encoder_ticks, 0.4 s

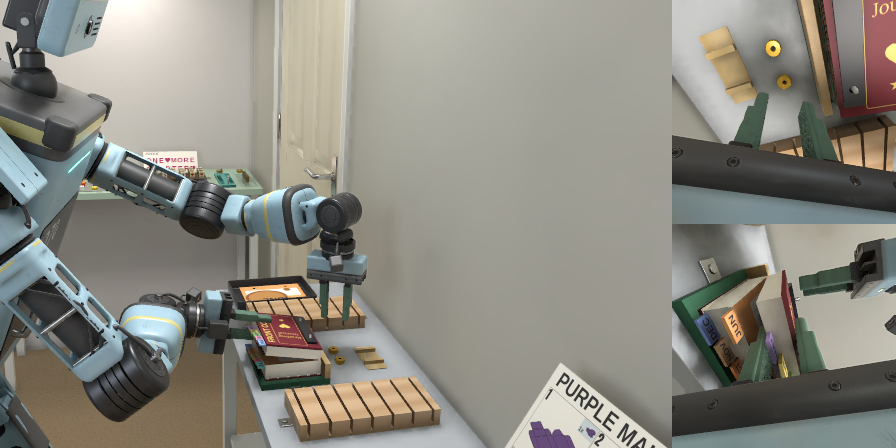R joints 58 4 -93 94 -43 -83 0, 459 93 72, 97 15 -18, 17 3 98, 23. L joints 80 9 -49 61 45 -102 104, 603 118 90, 0 1 -100, -93 38 0, 33. Torso joints 453. Base. Camera 411 -1245 665, 13 95 -27, 99 -12 4
2711,2091,992,3112,1560,1101,2053,23,2959,2146,1496,2745,2557,889,3230,33,453,0,0,2048

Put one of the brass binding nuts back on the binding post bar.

2709,2095,991,3120,1557,1098,2051,38,2954,2145,1494,2740,2554,897,3228,33,453,0,0,2048
